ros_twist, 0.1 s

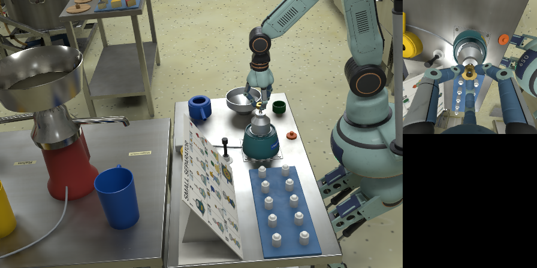R 316 -34 205, 0 -1 -100, -94 34 -1, 21, tips 0 -19 145, 16 9 145, -16 9 145. Base. Camera 488 1333 1063, 3 -82 -58, -100 2 -9

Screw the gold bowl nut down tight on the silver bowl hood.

twist: {linear: {x: -0.002, y: 0.003, z: -0.008}, angular: {x: 0.00, y: 0.00, z: 0.00}}
gripper: {position: 0.006}
thumb: {thumb_x: 0.000, thumb_y: 0.000, thumb_z: 0.000}
index: {index_x: 0.000, index_y: 0.000, index_z: 0.000}
middle: {middle_x: 0.000, middle_y: 0.000, middle_z: 0.000}
cmd_vel: {linear: {x: 0.000, y: 0.000}, angular: {z: 0.00}}
